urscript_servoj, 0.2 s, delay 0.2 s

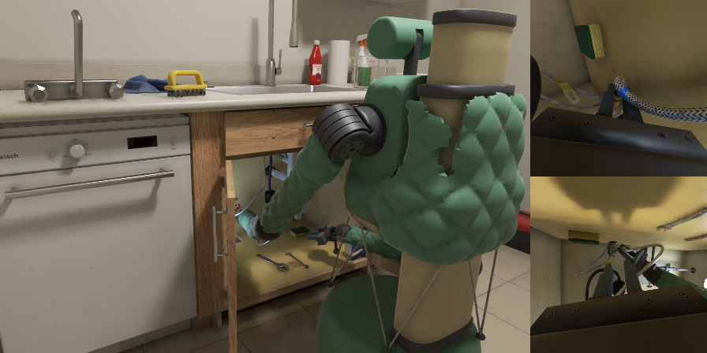R joints -14 10 -18 108 -14 -26 4, 639 -126 93, 91 18 -38, -29 92 -27, 20. L joints 37 4 -33 43 81 -60 -18, 903 -58 35, 11 -82 -56, 29 57 -77, 16. Torso joints 283. Base. Camera -741 991 906, 82 -50 -28, -52 -85 1
servoj([-0.2422, 0.1806, -0.3072, 1.8916, -0.2458, -0.4462, 0.0680]) # right
rq_move(209) # right
servoj([0.6545, 0.0642, -0.5696, 0.7577, 1.4093, -1.0400, -0.3202]) # left
rq_move(219) # left
set_torso([0.283])
set_base([0.000, 0.000, 0.0000])

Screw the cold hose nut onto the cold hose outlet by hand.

servoj([0.6598, 0.1416, -0.8302, 1.0041, 0.8814, -0.9115, 0.0826]) # left
rq_move(235) # left
set_base([0.000, 0.000, -0.0004])
